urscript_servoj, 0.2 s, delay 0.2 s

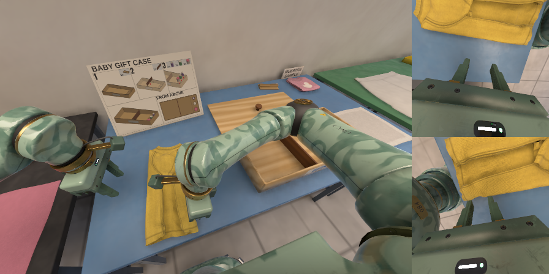R joints 83 23 -89 133 105 -107 57, 307 -28 67, 0 14 -99, 100 -6 -1, 33. L joints 75 46 -64 124 -140 121 112, 416 159 111, 0 -14 -99, -99 17 -2, 47. Torso joints 261. Base. Head -18 48. Camera 174 -24 494, 64 -21 -74, -31 -95 0
servoj([1.4545, 0.4093, -1.5596, 2.3261, 1.8376, -1.8742, 0.9881]) # right
rq_move(178) # right
servoj([1.3120, 0.7968, -1.1225, 2.1686, -2.4501, 2.1080, 1.9593]) # left
rq_move(145) # left
set_torso([0.261])
set_base([0.000, 0.000, 0.0000])
set_head([-0.3130, 0.8369])

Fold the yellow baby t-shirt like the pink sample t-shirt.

servoj([1.4453, 0.3582, -1.6081, 2.3231, 1.8135, -1.8811, 1.0586]) # right
servoj([1.2515, 0.7300, -1.1841, 2.3722, -2.5712, 2.1808, 2.2275]) # left
rq_move(171) # left
set_base([0.000, 0.000, -0.0005])
